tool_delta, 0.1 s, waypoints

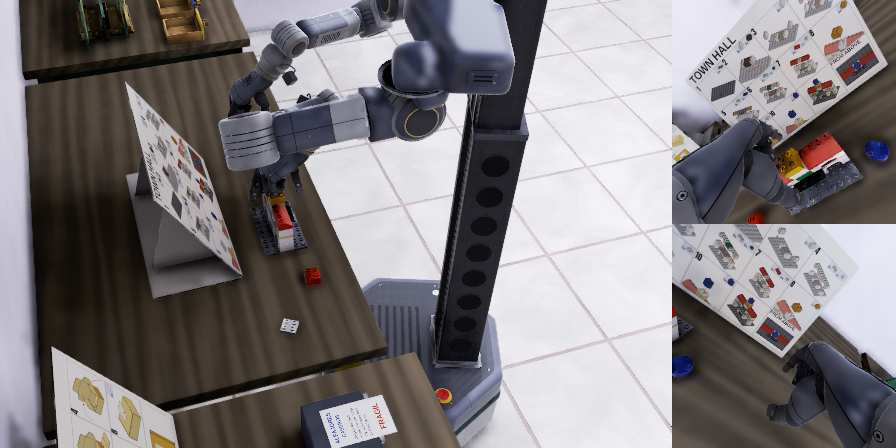R -198 1140 1551, 0 100 0, -95 0 -30, 35, tips 15 12 125, 15 81 125, 6 44 74, -9 40 65, -21 39 59. L -118 1132 1291, -1 100 0, 96 1 29, 62, tips 15 6 125, 15 -101 125, 6 -43 74, -10 -40 66, -21 -39 59. Base. Camera 1243, 1 69 73, 100 -1 0

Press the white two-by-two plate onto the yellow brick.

R501500500500500498501t500500500i500500500m500500500r500500500l500500500 L501501500500500500508t501506498i501495499m500500499r500500500l500500500 B500500500
